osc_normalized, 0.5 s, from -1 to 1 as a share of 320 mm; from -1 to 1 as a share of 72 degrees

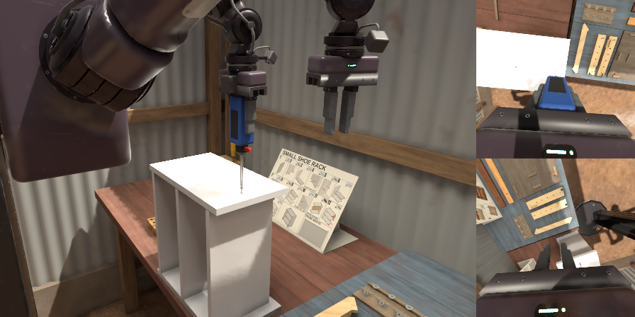R 446 -269 572, 0 1 -100, -97 25 0, 20. L 394 -46 535, 2 0 -100, 7 -100 0, 42. Base. Camera -38 -684 711, 52 79 -31, 84 -55 1

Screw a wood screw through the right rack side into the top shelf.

[0.000, 0.000, 0.000, 0.000, 0.000, 0.000, 0.63, 0.000, 0.002, -0.005, 0.000, 0.000, 0.000, 0.43, 0.000, 0.000, 0.000]
